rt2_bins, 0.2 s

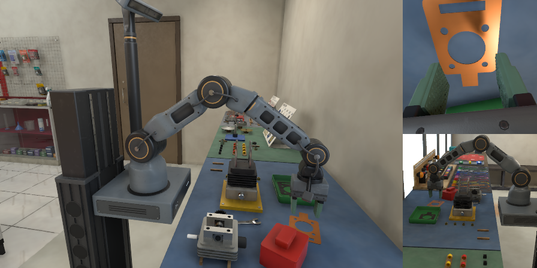R 599 -63 62, -1 -1 -100, -99 12 1, 56. Base. Camera 382 -715 456, -16 96 -25, 99 17 1

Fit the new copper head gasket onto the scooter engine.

0 131 128 123 128 127 113 7 128 128 128
